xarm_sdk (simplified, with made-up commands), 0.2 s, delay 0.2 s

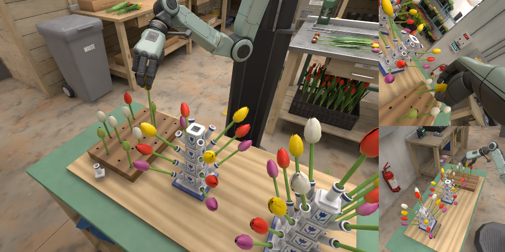R 523 -274 1089, 32 -16 -93, 93 26 27, 21, tips 20 36 148, 31 77 150, 8 76 149, -13 50 73. Camera 1029 113 1431, -68 -32 -66, -41 91 -2
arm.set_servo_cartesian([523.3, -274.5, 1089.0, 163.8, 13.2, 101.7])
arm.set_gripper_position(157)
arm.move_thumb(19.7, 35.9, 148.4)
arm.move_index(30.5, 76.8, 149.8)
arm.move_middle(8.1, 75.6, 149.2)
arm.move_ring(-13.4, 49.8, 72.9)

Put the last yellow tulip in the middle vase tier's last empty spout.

arm.set_servo_cartesian([521.2, -190.6, 1124.7, 154.3, 4.7, 97.0])
arm.set_gripper_position(43)
arm.move_thumb(19.7, 39.3, 147.6)
arm.move_index(30.5, 74.7, 148.8)
arm.move_middle(8.0, 74.3, 148.8)
arm.move_ring(-13.4, 49.8, 72.0)
